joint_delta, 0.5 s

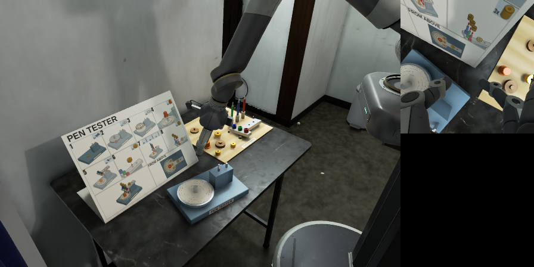R joints 2 49 9 109 -55 11 140, 632 48 116, 27 0 -96, 0 -100 0, 54, tips 0 -44 176, 30 125 157, 0 34 178, -30 125 157. Torso joints 872. Base. Camera 368 853 745, 27 -78 -57, -95 -32 -1

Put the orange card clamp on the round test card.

R370550233529684230577476t500510500i500499500m500494500r500499500 T498 B500500500
